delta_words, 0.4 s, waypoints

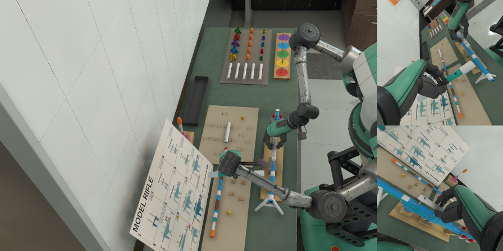R 210 1195 937, -1 100 -1, -98 -1 19, 11, tips 15 34 124, 24 61 126, 6 60 125, -9 40 59, -20 35 59. L 40 1111 764, 0 100 -1, -8 -1 -100, 11, tips 15 -31 124, 23 -58 125, 6 -57 126, -9 -40 61, -20 -38 57. Base. Camera 2188, -9 74 67, 99 12 0

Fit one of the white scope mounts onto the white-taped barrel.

R down 37 tipaway 0 close 11t501514496i499495498m500494497r500500500l501500500 L right 0 close 11t501489497i499504499m500506497r500500499l500499500 B500500500
